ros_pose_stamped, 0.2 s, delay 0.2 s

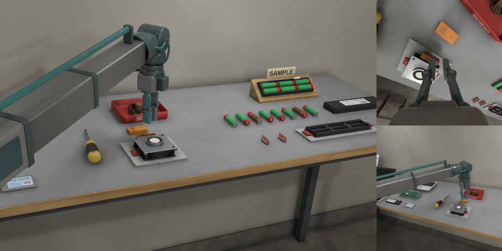R 698 594 875, 0 0 -100, 79 62 0, 16. Camera 193 -714 1501, 39 82 -42, 91 -40 7
pose: {position: {x: 0.6983, y: 0.5939, z: 0.8752}, orientation: {x: 0.438, y: 0.899, z: 0.001, w: 0.001}}
gripper: {position: 0.0161}

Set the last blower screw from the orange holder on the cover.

pose: {position: {x: 0.6749, y: 0.6388, z: 0.8742}, orientation: {x: -0.106, y: 0.994, z: 0.001, w: 0.001}}
